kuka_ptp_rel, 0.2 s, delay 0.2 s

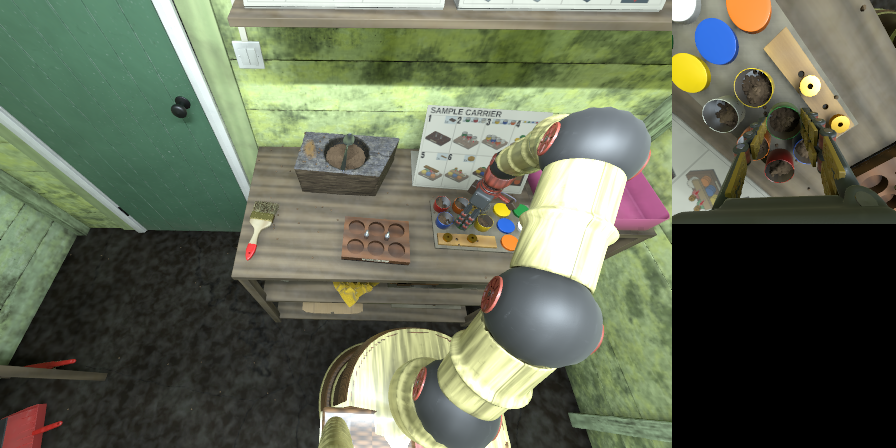R joints 25 28 34 81 1 37 -76, 585 -252 855, 0 1 -100, -77 64 0, 54. Torso joints 244. Base. Head 2 60. Camera 46 190 1719, 50 2 -87, 3 -100 0

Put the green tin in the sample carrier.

PTP_REL {A1 -2.65, A2 -2.87, A3 0.06, A4 2.33, A5 -0.27, A6 0.79, A7 8.73}
GRIP(40.3)
